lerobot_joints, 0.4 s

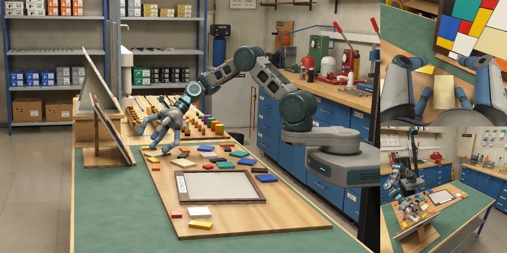R joints 13 36 44 87 -51 21 91, 724 -230 74, 67 33 -66, -10 -84 -53, 95, tips 0 -57 157, 57 0 157, 0 57 157, -57 0 157. Torso joints 577. Base. Camera 1061 1698 563, -24 -95 -22, -97 24 1
{"j1.pos": 12.9, "j2.pos": 35.6, "j3.pos": 44.3, "j4.pos": 87.3, "j5.pos": -51.1, "j6.pos": 21.2, "j7.pos": 91.4, "grip.pos": 59, "thumb_x.pos": 0.0, "thumb_y.pos": -57.0, "thumb_z.pos": 157.4, "index_x.pos": 56.9, "index_y.pos": 0.0, "index_z.pos": 157.4, "middle_x.pos": 0.0, "middle_y.pos": 56.9, "middle_z.pos": 157.4, "ring_x.pos": -56.9, "ring_y.pos": 0.0, "ring_z.pos": 157.4, "t1.pos": 577.1, "forward.pos": 0.0, "left.pos": 0.0, "turn_left.pos": 0.0}

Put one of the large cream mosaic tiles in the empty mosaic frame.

{"j1.pos": 12.7, "j2.pos": 35.7, "j3.pos": 46.7, "j4.pos": 87.7, "j5.pos": -50.1, "j6.pos": 19.2, "j7.pos": 89.5, "grip.pos": 58, "thumb_x.pos": 0.0, "thumb_y.pos": -54.6, "thumb_z.pos": 157.4, "index_x.pos": 54.5, "index_y.pos": 0.0, "index_z.pos": 157.4, "middle_x.pos": 0.0, "middle_y.pos": 54.5, "middle_z.pos": 157.4, "ring_x.pos": -54.5, "ring_y.pos": 0.0, "ring_z.pos": 157.4, "t1.pos": 577.1, "forward.pos": 0.0, "left.pos": 0.0, "turn_left.pos": 0.0}
